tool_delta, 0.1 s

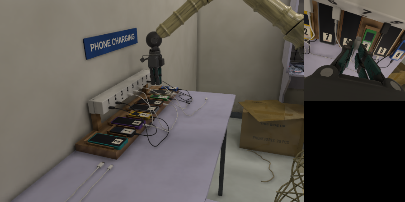R 5 390 1312, 1 100 0, 42 0 91, 15. Base. Camera 1356, -2 36 93, 100 5 0

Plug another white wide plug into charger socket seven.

R526498504500501496485
